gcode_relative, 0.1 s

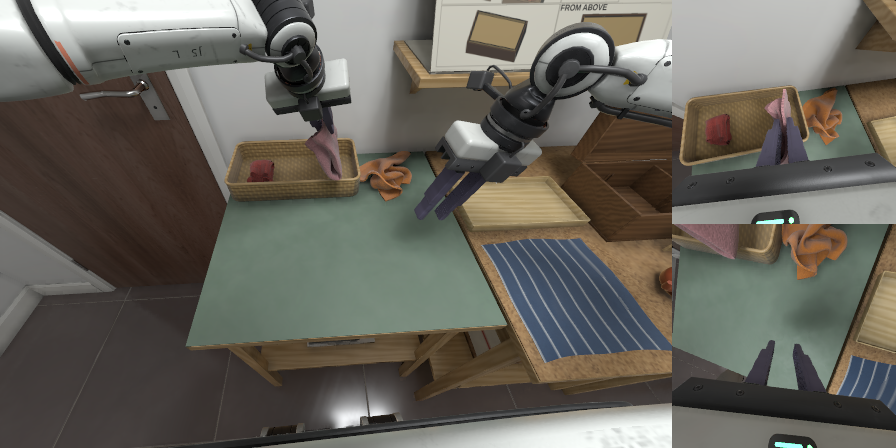R 448 -211 931, 9 25 -96, 10 -96 -24, 35. L 654 -29 991, 57 -19 -80, -10 -98 16, 10. Base. Head -5 50. Camera 147 -7 1274, 64 -6 -77, -9 -100 0

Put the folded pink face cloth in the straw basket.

T2 G91 G1 X20.4 Y-4.2 Z-8.1 A0.0 B0.0 C0.0 S5.1
